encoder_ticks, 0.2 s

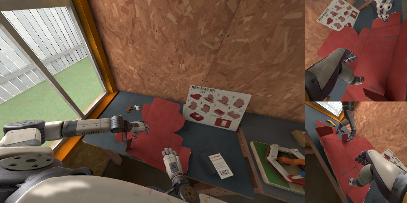R joints 17 37 -90 128 -37 -68 68, 301 -8 106, 35 11 -93, 80 49 35, 65, tips 15 7 124, 21 87 125, 4 87 125, -12 87 121, -28 89 109. L joints 31 63 -70 116 44 -32 10, 414 190 90, 4 -3 -100, -65 76 -5, 65, tips 15 -7 124, 21 -86 125, 4 -87 125, -12 -87 122, -28 -89 109. Torso joints 836. Camera 128 22 749, 67 20 -72, 28 -96 0
2240,2468,1028,3506,1623,1269,2822,65,15,7,124,21,87,125,4,87,125,-12,87,121,-28,89,109,2397,2767,1253,3371,2546,1683,2164,65,15,-7,124,21,-86,125,4,-87,125,-12,-87,122,-28,-89,109,836

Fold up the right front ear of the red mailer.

2123,2436,1023,3458,1415,1167,2954,65,15,7,124,21,87,125,4,86,126,-12,87,121,-28,89,109,2424,2714,1208,3293,2609,1682,2072,65,15,-7,124,21,-86,125,4,-86,125,-12,-87,122,-28,-89,109,836
